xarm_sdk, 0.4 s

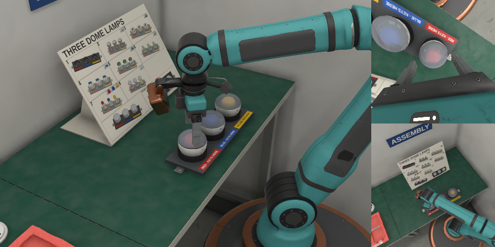R 259 214 893, 0 1 -100, -86 50 0, 87. Camera -503 890 1612, 63 -54 -57, -65 -76 0
arm.set_servo_cartesian([258.6, 213.6, 893.0, 179.8, 0.3, -120.2])
arm.set_gripper_position(670)

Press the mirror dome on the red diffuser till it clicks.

arm.set_servo_cartesian([258.5, 214.1, 898.8, 179.8, 0.2, -120.2])
